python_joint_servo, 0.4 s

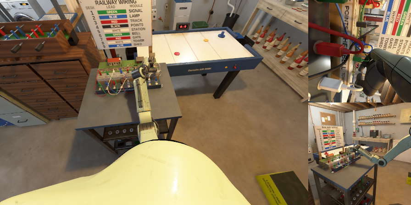R joints -22 32 83 -35 -52 -32, 841 159 90, 61 -62 -49, 76 64 14, 0, tips 22 42 129, 24 67 132, 8 54 76, -14 52 67. Torso joints 548. Base. Camera 101 15 668, 57 12 -81, 20 -98 0
arm.servo_j([-0.382, 0.562, 1.457, -0.616, -0.903, -0.550])
arm.gripper.move(0.000)
arm.move_thumb(0.022, 0.042, 0.129)
arm.move_index(0.024, 0.067, 0.132)
arm.move_middle(0.008, 0.054, 0.076)
arm.move_ring(-0.014, 0.052, 0.067)
torso.move(0.548)
base.move(0.000, 0.000, 0.000)

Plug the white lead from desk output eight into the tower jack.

arm.servo_j([-0.379, 0.554, 1.436, -0.627, -0.879, -0.533])
arm.move_thumb(0.026, 0.063, 0.117)
arm.move_index(0.030, 0.045, 0.117)
